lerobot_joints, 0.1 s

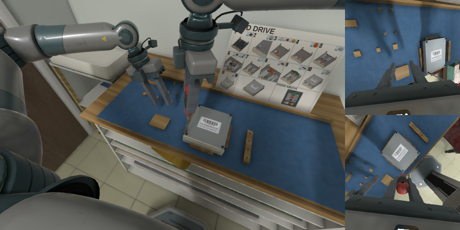R joints 113 3 -88 108 -67 86 -17, 416 104 204, -1 0 -100, -86 -51 1, 33. L joints 93 63 -91 120 -75 71 54, 506 238 79, -1 -40 -92, -2 -92 40, 50. Torso joints 589. Camera 126 32 509, 59 25 -77, 39 -92 0
{"right_j1.pos": 113.2, "right_j2.pos": 3.5, "right_j3.pos": -88.0, "right_j4.pos": 107.6, "right_j5.pos": -66.6, "right_j6.pos": 86.0, "right_j7.pos": -16.9, "right_grip.pos": 25, "left_j1.pos": 93.0, "left_j2.pos": 62.8, "left_j3.pos": -91.5, "left_j4.pos": 120.1, "left_j5.pos": -74.7, "left_j6.pos": 70.9, "left_j7.pos": 53.7, "left_grip.pos": 39, "t1.pos": 588.8}

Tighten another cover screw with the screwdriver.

{"right_j1.pos": 108.8, "right_j2.pos": 3.0, "right_j3.pos": -83.3, "right_j4.pos": 107.6, "right_j5.pos": -69.3, "right_j6.pos": 91.5, "right_j7.pos": -53.6, "right_grip.pos": 18, "left_j1.pos": 93.1, "left_j2.pos": 62.7, "left_j3.pos": -91.4, "left_j4.pos": 120.1, "left_j5.pos": -74.7, "left_j6.pos": 71.0, "left_j7.pos": 53.7, "left_grip.pos": 39, "t1.pos": 588.2}
